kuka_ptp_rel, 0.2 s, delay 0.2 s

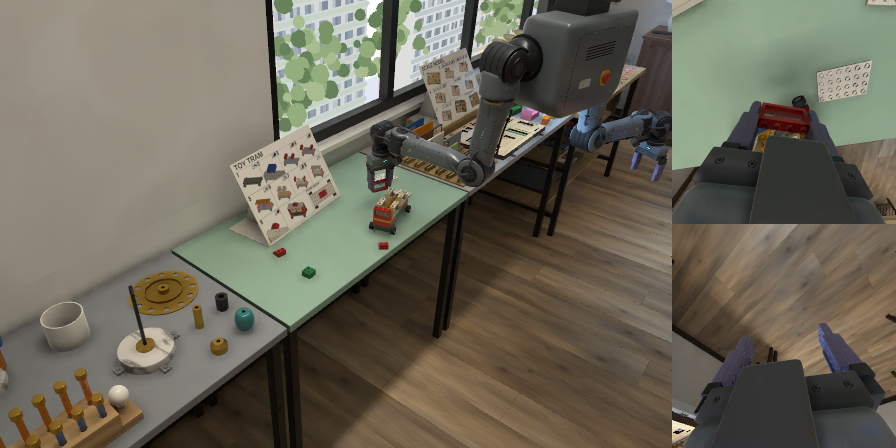R joints -3 -3 96 98 32 -96 -23, -55 -603 77, 0 0 -100, -97 26 0, 94. L joints 1 -1 16 98 -5 -98 -21, 423 347 100, 0 0 -100, -16 -99 0, 63. Torso joints 563. Base. Camera -942 1493 1080, 69 -48 -54, -57 -82 0

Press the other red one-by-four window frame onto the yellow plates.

L: PTP_REL {A1 -2.31, A2 -2.20, A3 0.16, A4 3.40, A5 -6.67, A6 -1.00, A7 -10.61}
L: GRIP(53.2)
